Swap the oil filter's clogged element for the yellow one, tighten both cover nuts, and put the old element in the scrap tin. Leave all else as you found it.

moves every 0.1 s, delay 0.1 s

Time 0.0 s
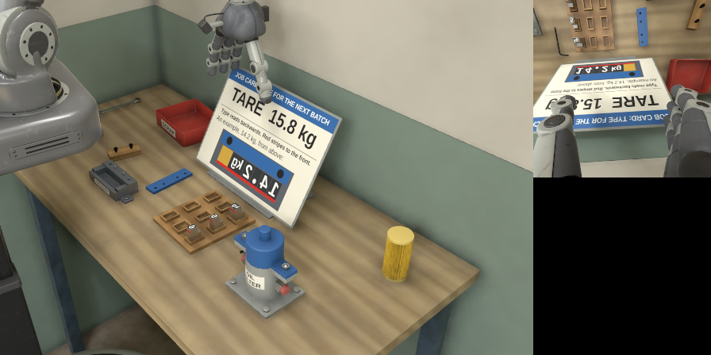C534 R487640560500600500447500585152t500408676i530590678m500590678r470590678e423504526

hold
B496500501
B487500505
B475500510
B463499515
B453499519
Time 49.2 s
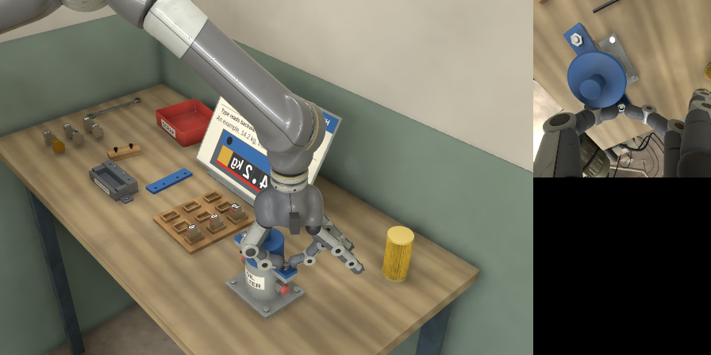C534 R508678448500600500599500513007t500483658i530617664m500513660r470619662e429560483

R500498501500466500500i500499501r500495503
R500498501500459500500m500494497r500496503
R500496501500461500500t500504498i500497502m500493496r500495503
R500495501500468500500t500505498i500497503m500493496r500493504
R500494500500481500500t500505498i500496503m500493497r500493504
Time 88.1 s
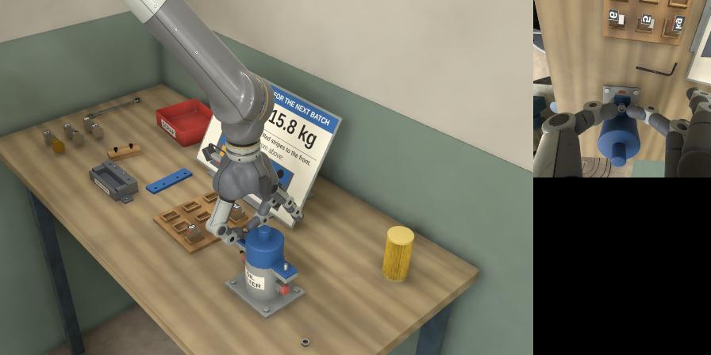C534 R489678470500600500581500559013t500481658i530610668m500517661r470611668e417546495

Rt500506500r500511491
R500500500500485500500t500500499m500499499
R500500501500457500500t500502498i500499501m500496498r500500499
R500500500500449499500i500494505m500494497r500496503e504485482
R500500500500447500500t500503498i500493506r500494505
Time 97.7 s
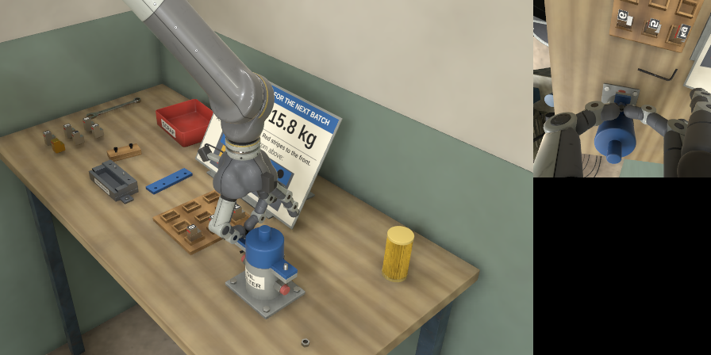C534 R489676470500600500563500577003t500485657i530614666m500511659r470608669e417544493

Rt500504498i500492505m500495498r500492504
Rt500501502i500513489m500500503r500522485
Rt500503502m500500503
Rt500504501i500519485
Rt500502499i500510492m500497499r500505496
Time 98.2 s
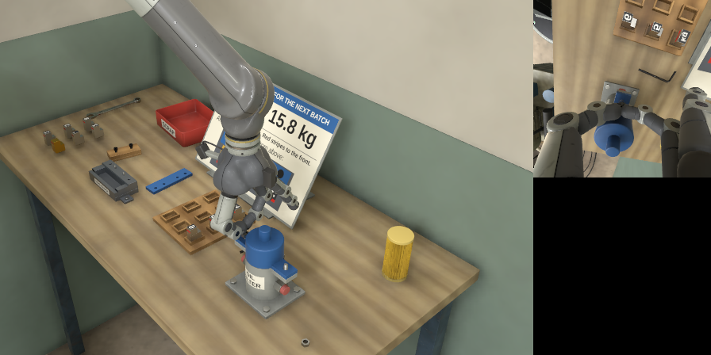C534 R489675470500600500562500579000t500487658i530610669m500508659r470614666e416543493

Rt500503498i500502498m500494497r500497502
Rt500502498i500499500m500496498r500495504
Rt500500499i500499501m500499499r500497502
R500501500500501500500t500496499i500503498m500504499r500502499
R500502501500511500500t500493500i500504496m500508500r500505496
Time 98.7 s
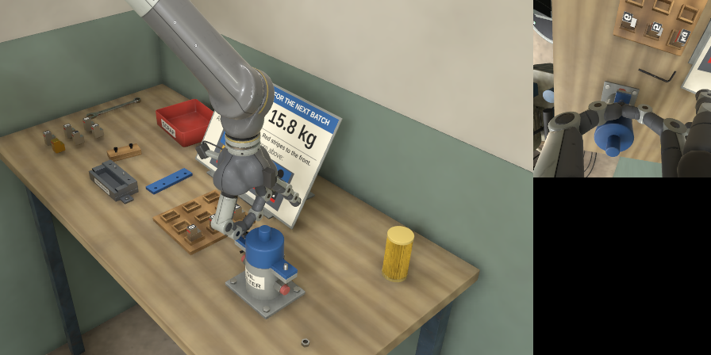C534 R489675470500600500562500578000t500488658i530620661m500508660r470620661e416543493

R500501501500524500500i500503497m500508500
R500501500500532499500t500496500i500504497
R500501500500535500500
R501502500500536500500i500503497e498515515
R501504500500536500500
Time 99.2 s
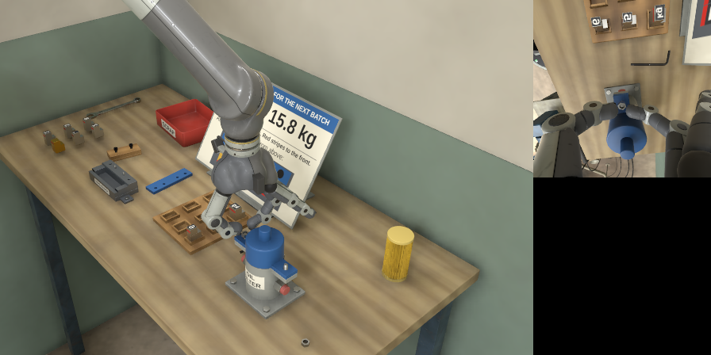C534 R489675470500600500587500549011t500482658i530623659m500516660r470625657e415546498

R500506500500524500500
R500506500
R500504499
hold
hold
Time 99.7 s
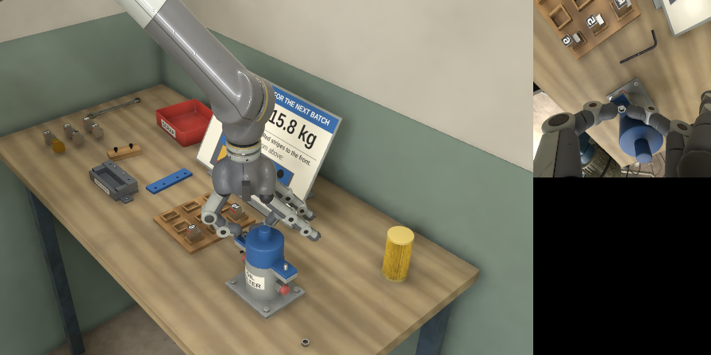C534 R489678470500600500600500508012t500481658i530625657m500517660r470625657e415552502

Rt500503500m500498500
Rt500505500m500495500
Rt500505500
Rt500500499m500499500
Rt500502498i500498502m500496497r500499501
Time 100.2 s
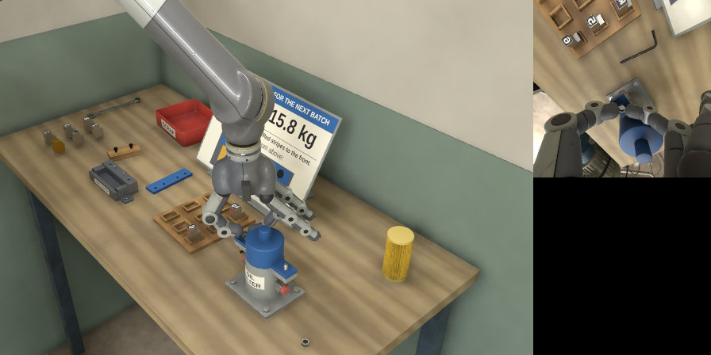C534 R489678470500600500600500509008t500483658i530625657m500515661r470625657e415551502

Ri500493506r500496503
Rt500503498i500493506m500495497r500494505
R500500500500491500500i500493506r500494505
R500499500500479500500i500494504m500496499r500493506
R499499500500468500500t500504498i500495503m500495498r500493505e502490490
R499498500500460500500i500496503r500496503
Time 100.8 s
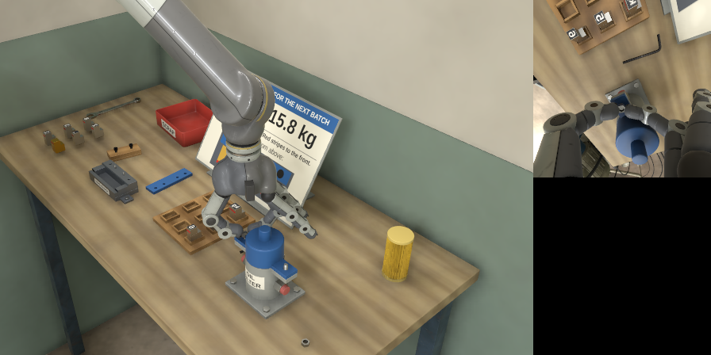C534 R489678470500600500597500524007t500483658i530616664m500514659r470618663e416550500

R499497500500460500500t500505498i500492505m500494497r500497502
R500495500500465500500t500505498i500492505m500493497r500495503
R500494500500478500500i500493504m500492496r500494504
R500493500t500506497i500492504m500491496r500493504
R499495501500499500500i500492504r500493504
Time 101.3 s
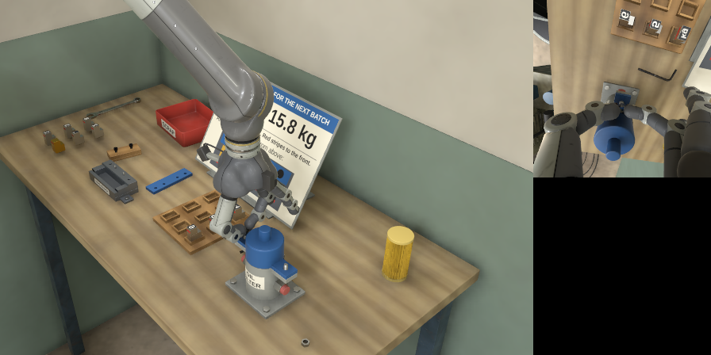C534 R489676470500600500564500577006t500484658i530606670m500513660r470610668e417543493

Rt500505498i500492504m500493497r500493504
Rt500503498m500496498r500493503
Ri500500501r500496502
R500499500i500503499r500499500
R500491500i500504498r500502499e497497502
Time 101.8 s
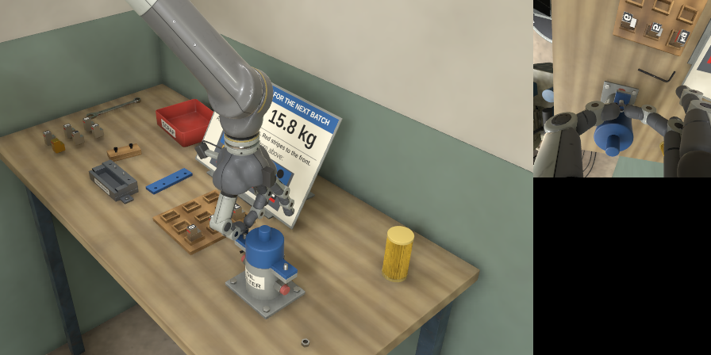C534 R489675470500600500562500579006t500484658i530597675m500513660r470599674e416542492

R499481499e494491501
R496478496501495500500i500503498r500503499e493484495
R492481490502490501500
R487486484503484501500i500501500m500495497r500500499
R484491481504479500500t500504498i500497501m500494497r500497501
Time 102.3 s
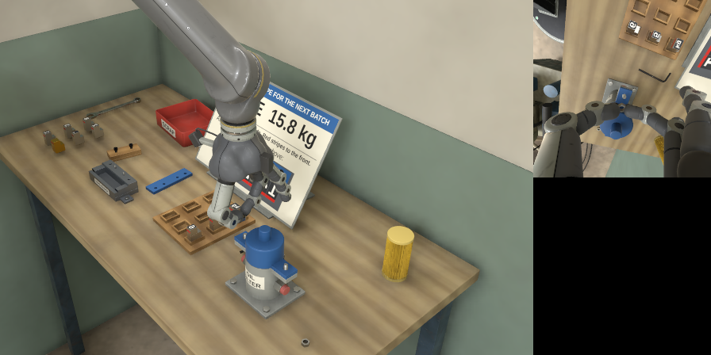C534 R487666468500600501555499583006t500484658i530602673m500513660r470602673e413535490

R481500479504477500500t500505497i500495502m500493496r500495502
R480511479505477500500i500495502m500492496r500496502
R481526479505477500500t500506497i500496502m500491495r500496502
R482537479505477499500e518509469
R483544480504478498500r500498501
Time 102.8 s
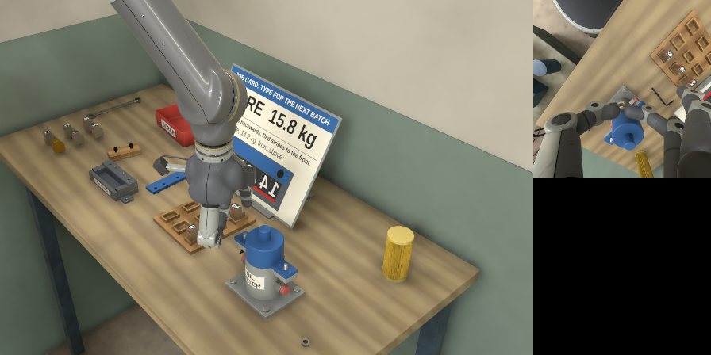C534 R478668459499600509519492598005t500484658i530598675m500513660r470598675e415528473

R484546482504480498500
R488545487503486498500
R493542492502492499500
R497534497501496499500
R499524499e510518495
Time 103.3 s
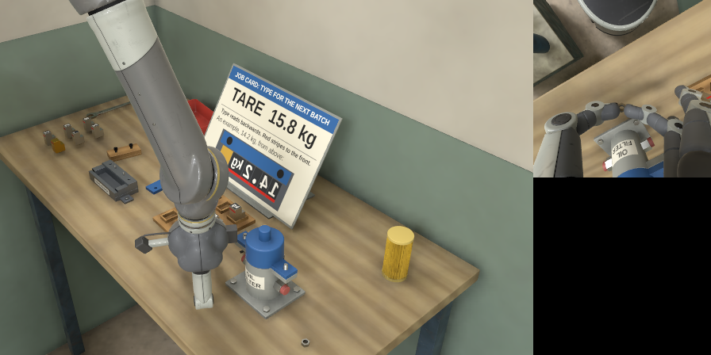C534 R469695449497599515483484597005t500484658i530595676m500513660r470596676e427540457

R500513499
R500504500t500505497i500499501m500493496r500499501
R499500500500500500500t500503498m500496498
Ri500502499r500502499
Ri500504498r500503498
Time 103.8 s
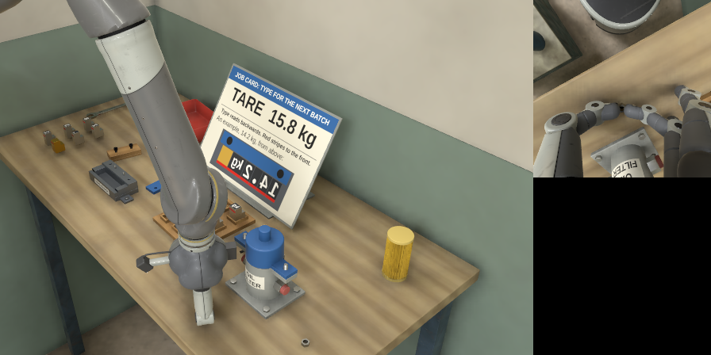C534 R469702449497599515482484597005t500484658i530595676m500513660r470595676e430545455

Rt500501499i500501499m500498499r500501499
R500500500t500499500i500498501m500501500r500499501
Rt500498500m500502500
Rt500496500m500504500
Ri500511495m500503500r500510495
